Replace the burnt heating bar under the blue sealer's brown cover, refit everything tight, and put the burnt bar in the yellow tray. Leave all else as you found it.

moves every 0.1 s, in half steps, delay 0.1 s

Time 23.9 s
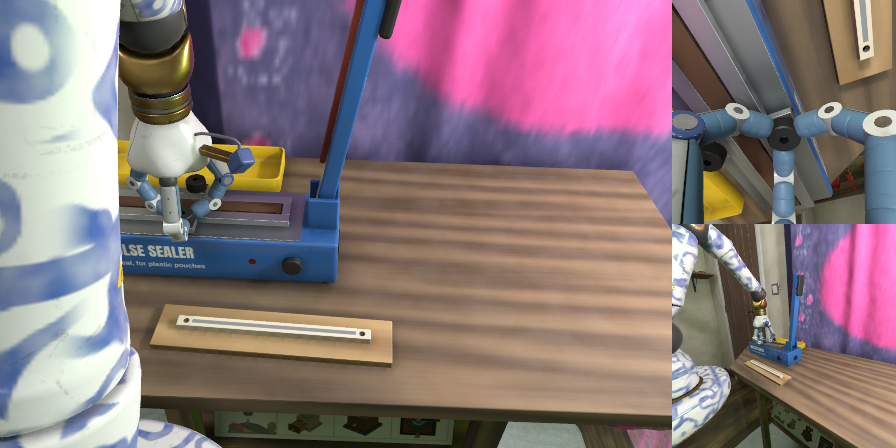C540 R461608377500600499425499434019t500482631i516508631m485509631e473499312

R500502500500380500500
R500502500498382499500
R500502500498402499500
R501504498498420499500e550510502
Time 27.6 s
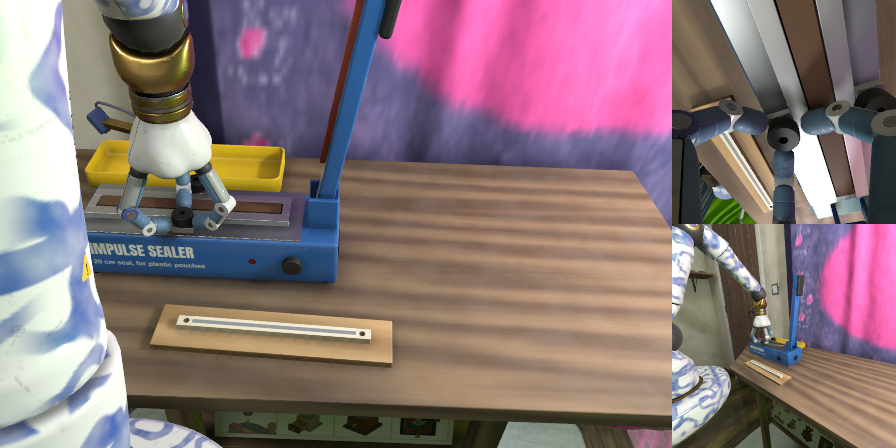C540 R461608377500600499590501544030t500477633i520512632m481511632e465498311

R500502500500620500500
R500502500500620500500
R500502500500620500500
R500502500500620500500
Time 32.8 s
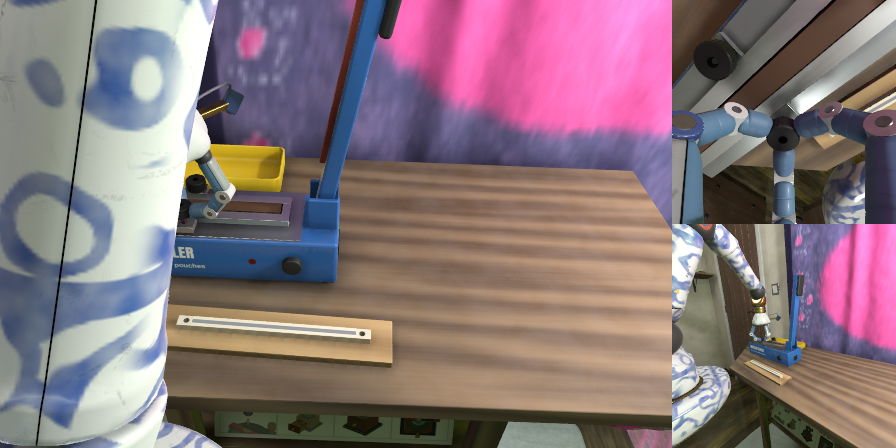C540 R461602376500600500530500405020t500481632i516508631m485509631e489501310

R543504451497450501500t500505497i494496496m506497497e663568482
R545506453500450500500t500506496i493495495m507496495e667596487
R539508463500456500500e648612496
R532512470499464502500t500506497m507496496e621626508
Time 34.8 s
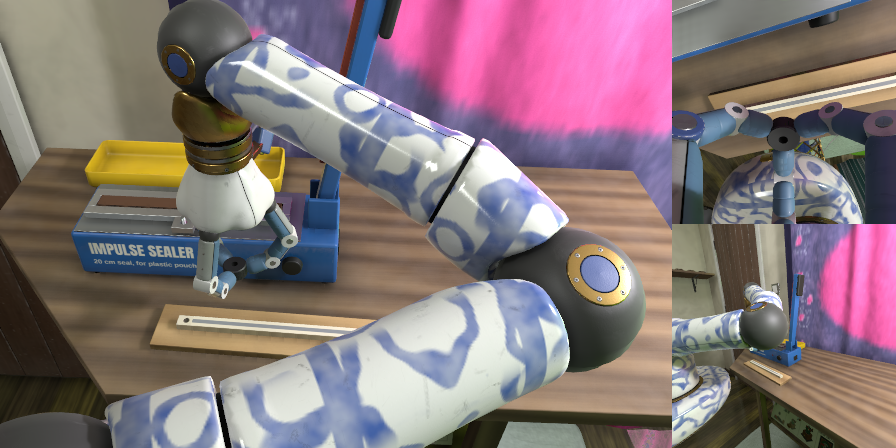C540 R480607353501600500553499415020t500481632i516508631m485508632e544558305

R536512471502612501500i493495495m507496495
R547512477502612501500
R550512483500612500500m507496496e504472432
R553512490500612500500e500474439
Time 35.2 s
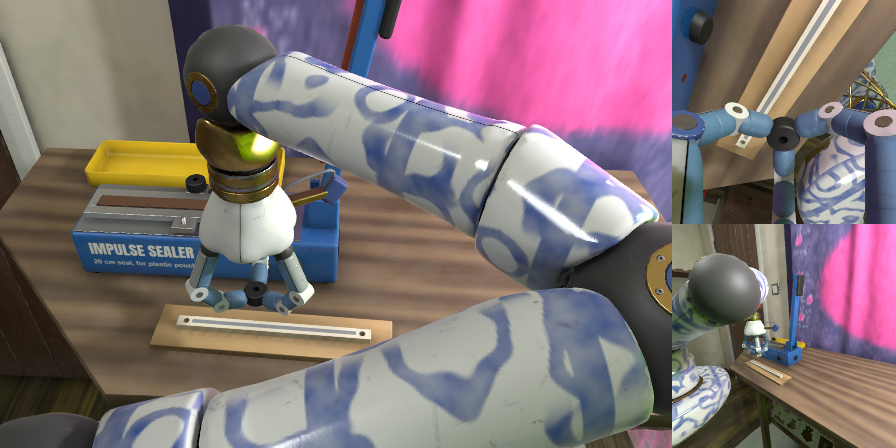C540 R488609348500600500475500403020t500482632i516508631m485508631e546550290

R553512494501610498500e496472444
R554514495501614498500
R553512497501612498500
R552512499500610500500e486466461
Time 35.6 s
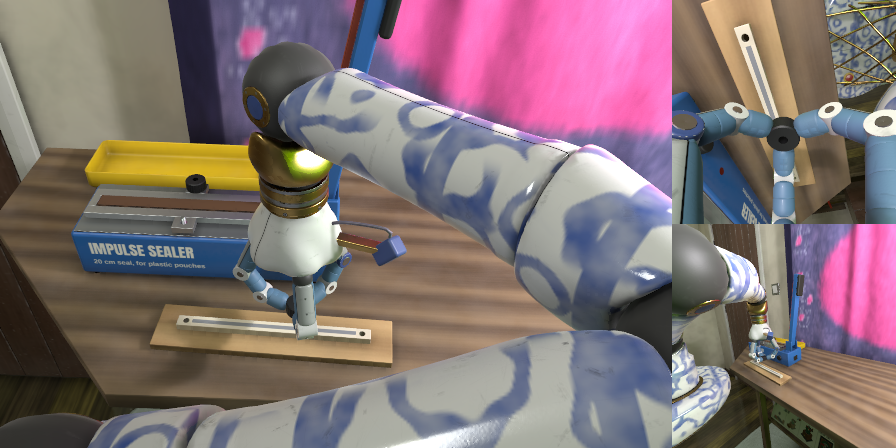C540 R499612346500600500413500451020t500482632i516508631m485508631e545544279

R554512500501612498500e487470464
R554512500501612498500e485468467
R553512502501612498500e482466475
R553512502503612499500e480466479
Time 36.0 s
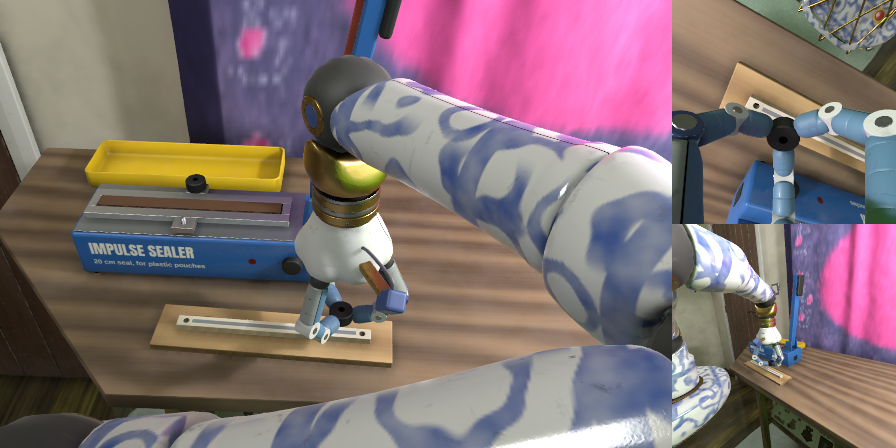C540 R510614346500600500404500529020t500482632i516508631m485508631e542538273

R553512504501610498500e482468484
R555512503501612498500e481468489
R553512504501612498500e483470494
R552512503501612498500e481470496
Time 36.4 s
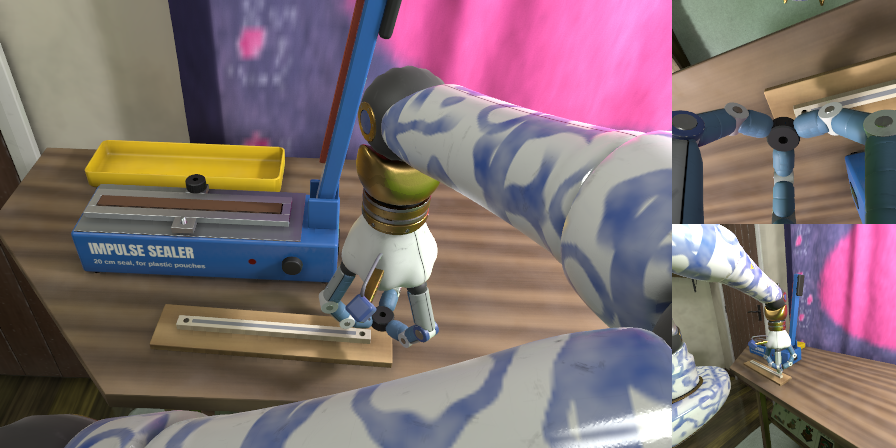C540 R521616347500600499455500589020t500482632i516508631m485508631e538533271

R551512505501610498500e482472503
R551522505503608499500e486476508
R546532505503598499500e493486512
R531542503501562498500
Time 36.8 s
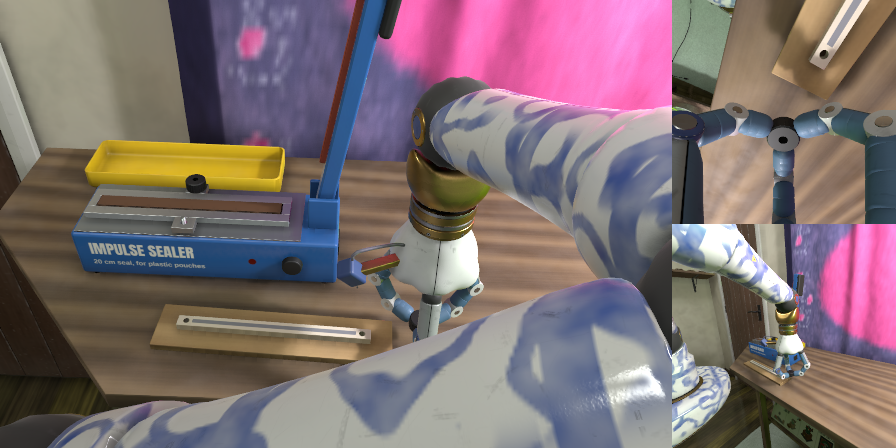C540 R532620348500600500531500595020t500482632i516508631m485508631e536529273

R512548500
R500540500
R500530500t500507496m506496496
R500516500500500500500t500506496i494496496m504496497
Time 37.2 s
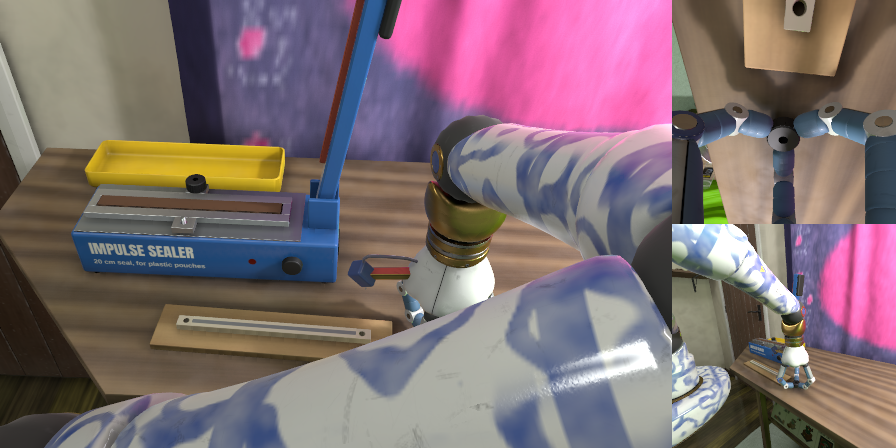C540 R534628348500600500548500588020t500482632i516508631m485508631e538531275

Rt500504497i496497497m503497498
Rt500504498
Rt500505497i495495497m505497497
Rt500504498i496496498
Rt500501499i498499499m502499499
Rt500499500i500501500m499500500
Rt500499500i501501500m499501500
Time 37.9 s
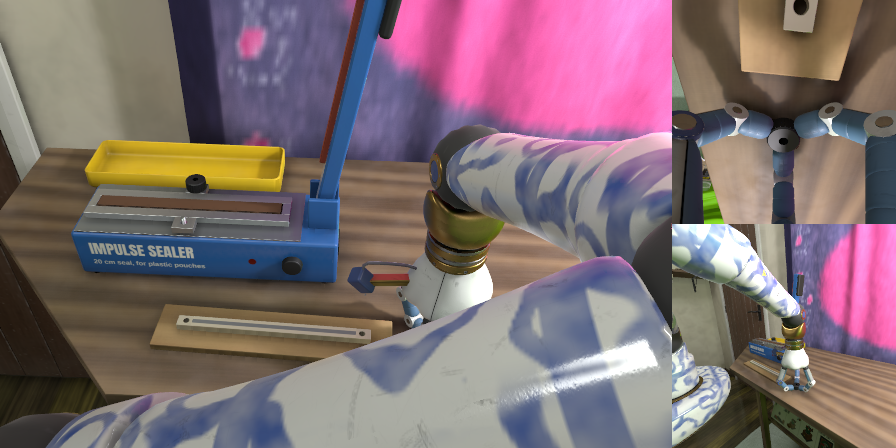C540 R534629348500600500548500588021t500481631i516509631m484509631e538531275

Rt500498500i502501500m498501500
Rt500498500i503501500m498501500
Rt500496500i504502500m496502500
hold
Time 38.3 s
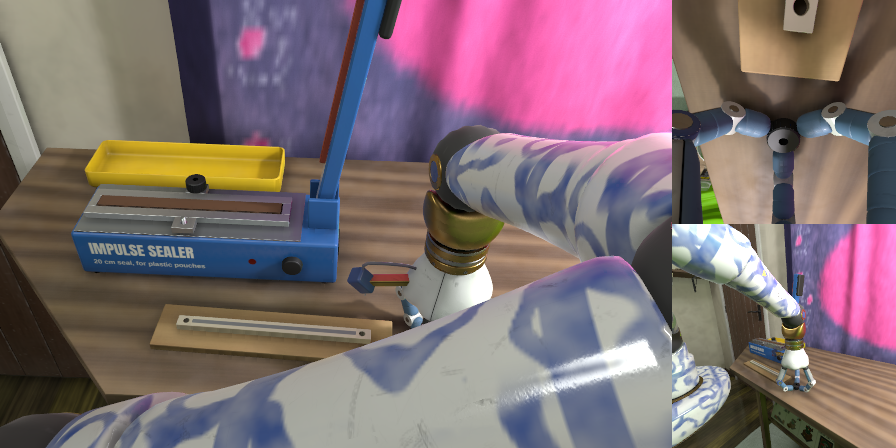C540 R534629348500600500548500588026t500479631i518510631m482510631e538531275

Rt500497501i502501501m497502501
hold
R500498500i501501501
R496476500500504500500
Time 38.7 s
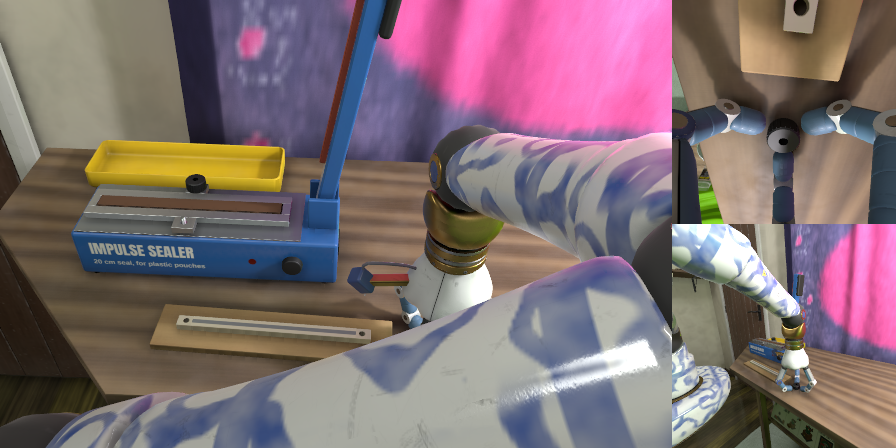C540 R534629348500600500548500588033t500475632i521512632m479512632e538531275

R485452498500512500500e479470485
R451446492500538500500e462450486
R418454488500566500500e444430496
R396464491500582500500e431420510
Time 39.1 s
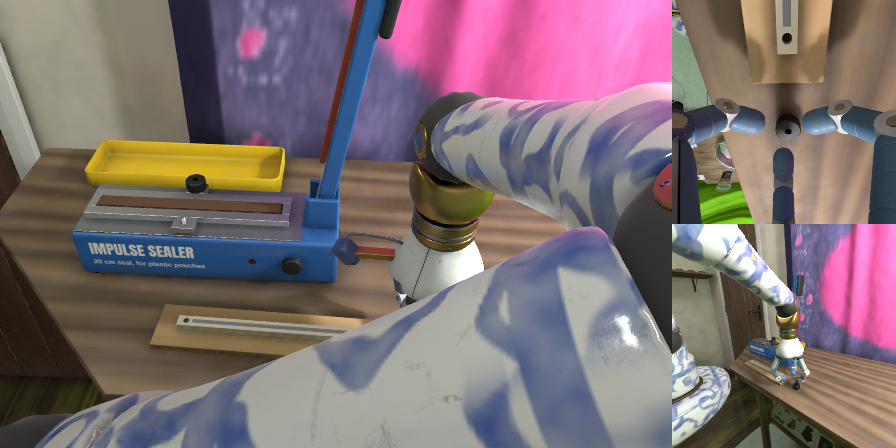C540 R525618347500600500569500573034t500475632i521512632m478512632e530522274

R388470495502588501500e423420519
R387472504502590501500e415424528
R388472514502590501500e409432534
R390472527501592503500e407440542
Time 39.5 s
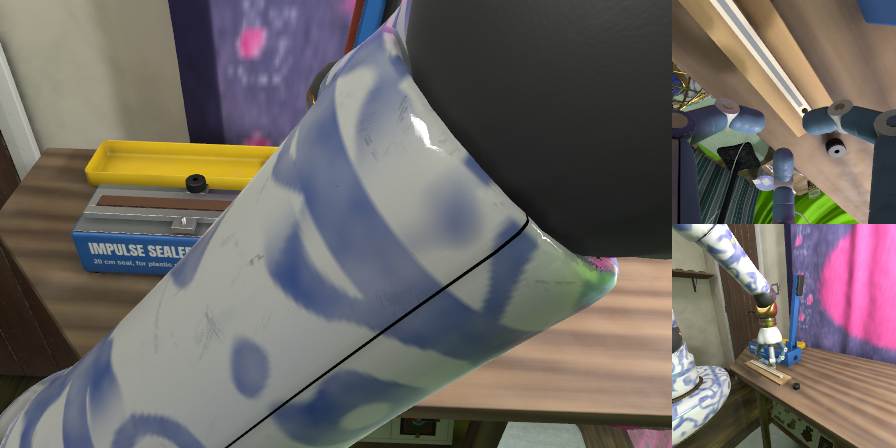C540 R502611347501600500598499518034t500475632i521512632m478512632e513506280

R396472537501590503500e407452546
R401472552501590503500e411462551
R408472563503590502500e423476554
R417470576503590502500e444488557
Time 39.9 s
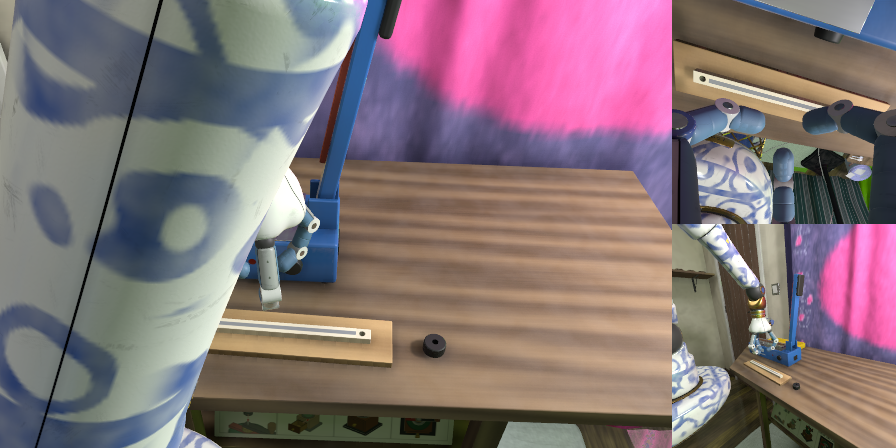C540 R482605357501600500589499455034t500475632i521512632m478512632e495498291

R425472581503586502500e464500563
R445482572502570501500e473506556
R465490558502554501500e474506543
R475494548502544501500e473504533
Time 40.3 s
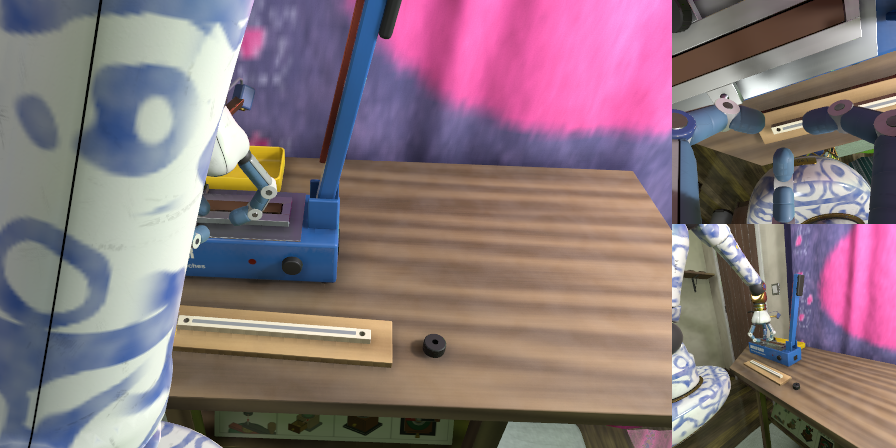C540 R471601370501600499559499419034t500475632i521512632m478512632e490498301

R475496548502544501500e453498532
R478498545502540501500e427494528
R480498544502536501500e413494524
R484498542502534501500e411500523
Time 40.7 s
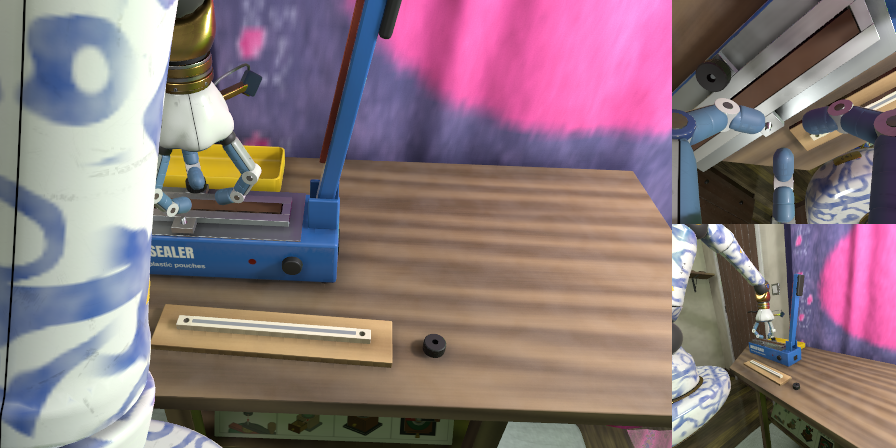C540 R466600380500600499529499404034t500475632i521512632m478512632e476499310

R487500541502534501500e411506523
R487502541502536501500e409512527
R487506544501536498500e409520531
R487512548501540498500e401534540
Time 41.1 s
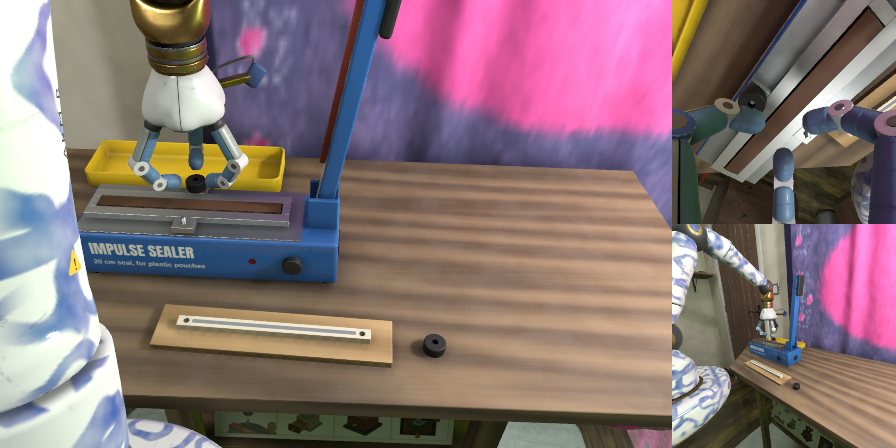C540 R463600389499600499504499400034t500475632i521512632m478512632e458501317

R490510540501532498500e416534531
R495506523501518498500e454518514
Re488502500
hold
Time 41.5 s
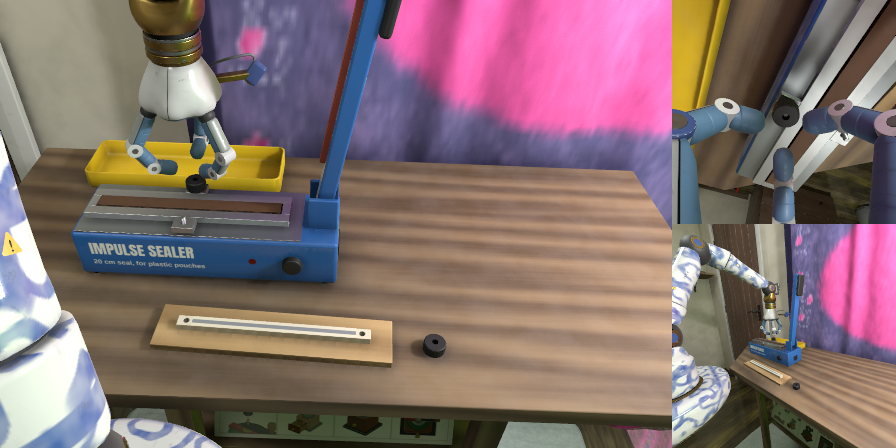C540 R461601395500600500488499401034t500475632i521512632m478512632e447506322

R501502498
R501512498
R501528498e485510505
R500538500e478514510
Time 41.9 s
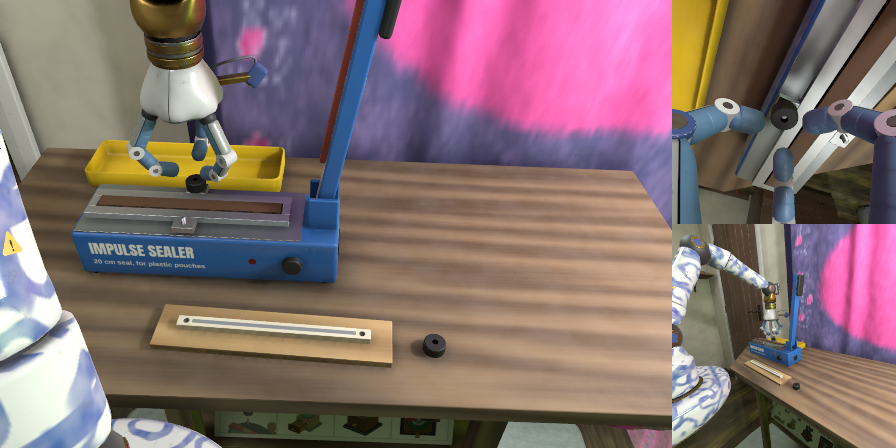C540 R462604394500600500488500401034t500475632i521512632m478512632e446507323

R500536500e479514511
R502524501t500506500i496498500m504498500e487506506
R500512500e496502500
Ri496498500m504498500e500498496
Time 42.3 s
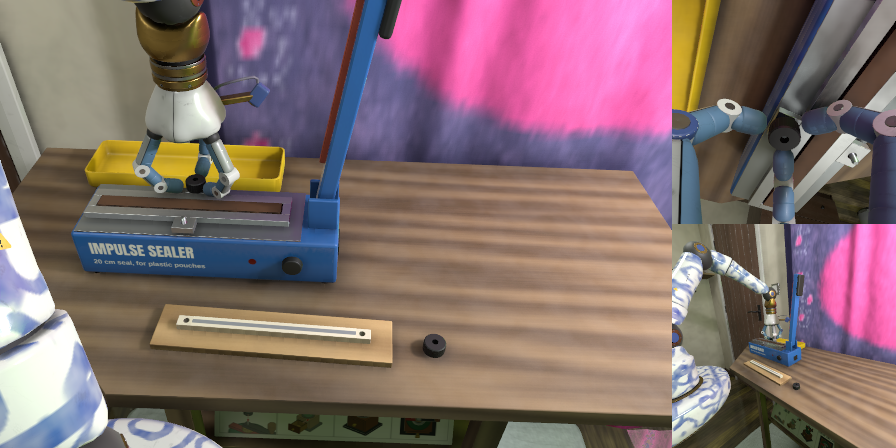C540 R462609395500600500488500401027t500479632i519511632m481511632e443509325

Rt500503500i496498500m504498500
Rt500503500i496498500m504498500
Rt500498500i501500500m504498500
Rt500503497i494496496m506497496
Rt500513491i482489486m517490486
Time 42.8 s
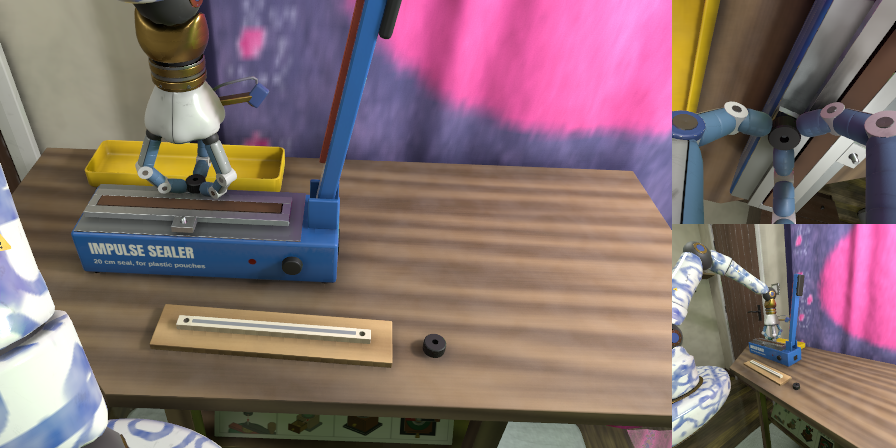C540 R461608394500600500488500401022t500480632i517510632m484509633e443509324

Rt500517488i477487481m521488481
Rt500516490i479488482
R502502501500486500500t500515490
R500502500500464500500i479487482
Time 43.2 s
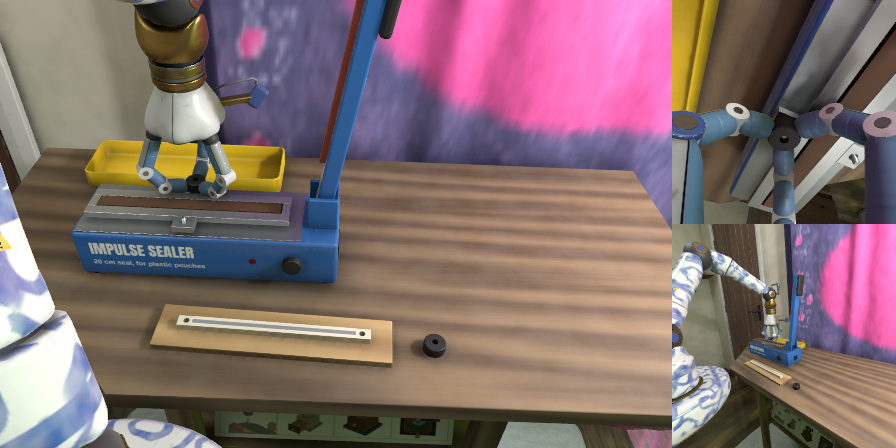C540 R461609395500600499492499400019t500482631i515510632m485508632e443509325

R500502500502448501500
R500502500502442501500
R500502500501442498500
R500502500501442498500
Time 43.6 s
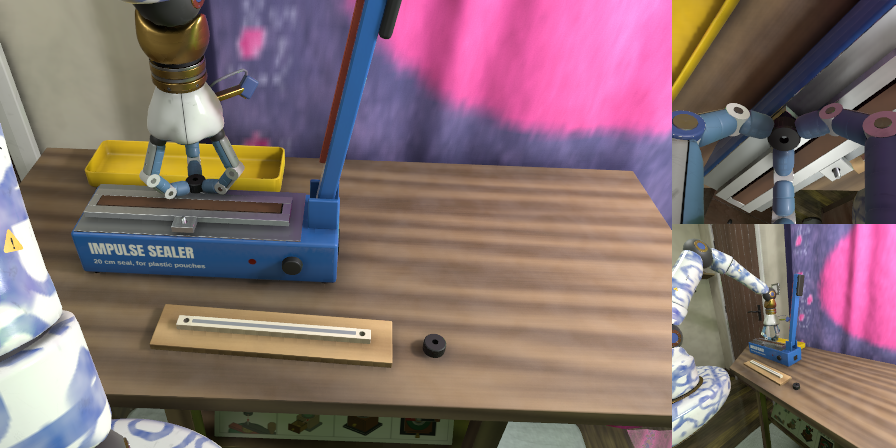C540 R461609394500600500530500405019t500482631i515510632m485508632e446508324

R500502500500442500500
R502502501500442500500
R502502501500454500500
Rt500516489i478486480m522488480
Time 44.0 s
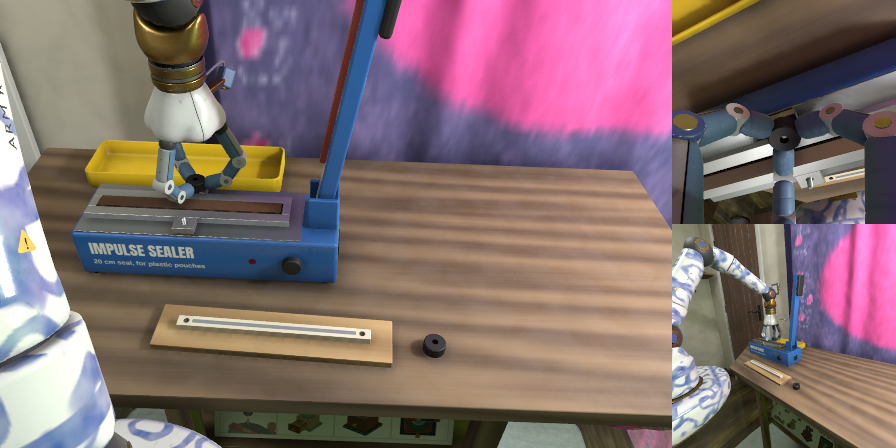C540 R461609394500600500564500423019t500482631i515509632m485508632e449507324

R500502500500494500500t500518487i476485477m525487477
Rt500520485i474484473m527485473
Rt500521483i472483471m528485471
R502502501500484500500t500518487i475485477m524486477
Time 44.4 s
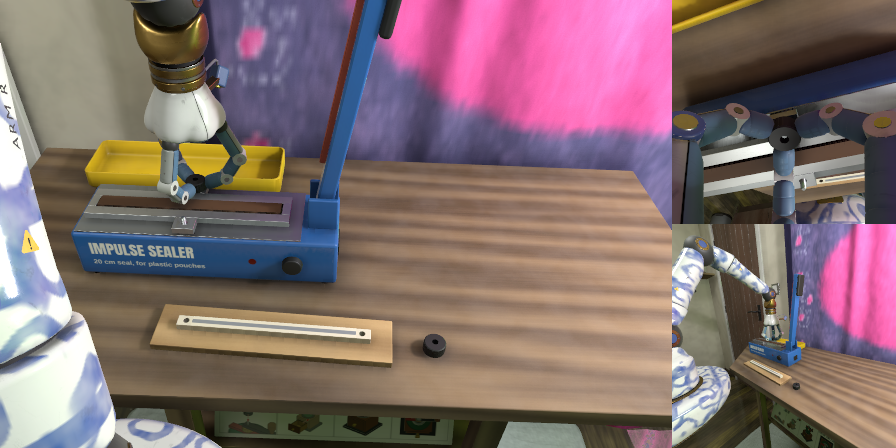C540 R461609394500600500566500425019t500483631i516509632m485509632e449507324

R502502501500456500500t500515490i479487482m521488482
R502502501500426500500t500512493i482489486m517490486
R502502501501398498500t500510494i484490488m516491488
R502502501501382498500t500509494i486491489m514492489
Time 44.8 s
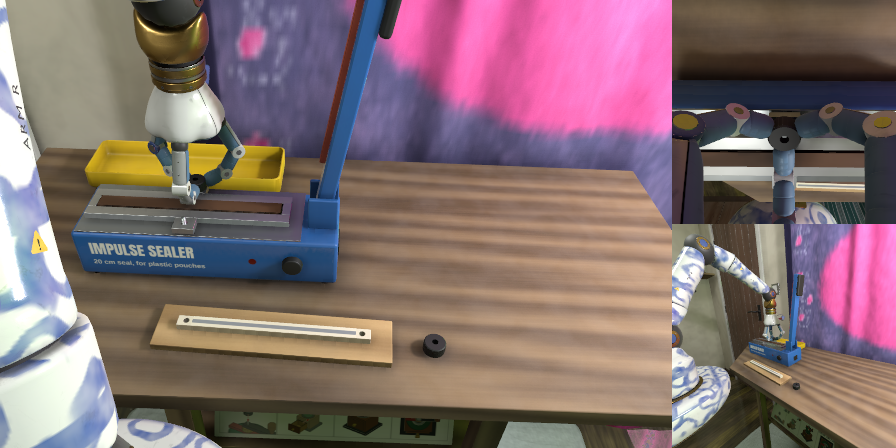C540 R461609394500600500594500465019t500482632i516509632m485508632e452506324

R499502502500378500500t500508495i487491490m513493490
R499502502500376500500i488492491m512493492
R499500502500376500500t500507496m512494492
R499500502501376498500i489493492m511494492
